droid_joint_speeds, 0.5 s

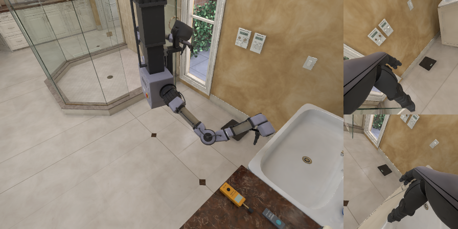R joints 34 64 77 85 -92 -44, 493 -601 1030, 0 0 -100, 78 62 0, 90, tips 15 -6 124, 25 99 125, 5 99 126, -15 99 122, -39 98 105. L joints 9 120 128 94 -50 44, 454 406 1191, 0 0 -100, -100 0 0, 96, tips 15 12 123, 26 -105 124, 5 -106 125, -16 -106 122, -40 -102 103. Torso joints 408. Base. Camera -320 -1098 2004, 27 66 -70, 92 -38 -1

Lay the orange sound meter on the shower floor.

[0.01, 0.00, -0.01, -0.01, -0.01, -0.01, 0.06, 0.000, 0.000, 0.000, 0.000, 0.000, 0.000, 0.000, 0.000, 0.000, 0.000, 0.000, 0.000, 0.000, 0.000, 0.000, 0.00, 0.00, 0.00, 0.00, 0.01, 0.01, 0.00, 0.000, 0.000, 0.000, 0.000, 0.000, 0.000, 0.000, 0.000, 0.000, 0.000, 0.000, 0.000, 0.000, 0.000, 0.000, 0.000, -0.072, -0.162, -0.459]
